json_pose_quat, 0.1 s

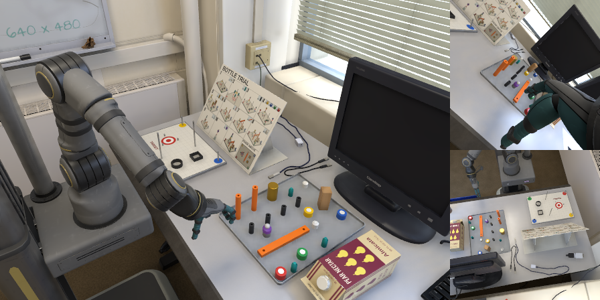R 272 -278 910, 0 0 -100, 100 0 0, 81, tips 13 -10 103, 20 89 104, 5 90 105. Base. Camera 16 -747 1541, 43 68 -60, 84 -54 -1
{"arm": {"position": [0.272, -0.278, 0.910], "rotation": [0.001, 0.707, 0.707, 0.000], "gripper": 0.081, "thumb": [0.013, -0.010, 0.103], "index": [0.020, 0.089, 0.104], "middle": [0.005, 0.090, 0.105]}, "base": [0.000, 0.000, 0.000]}

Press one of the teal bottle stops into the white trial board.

{"arm": {"position": [0.271, -0.278, 0.886]}}
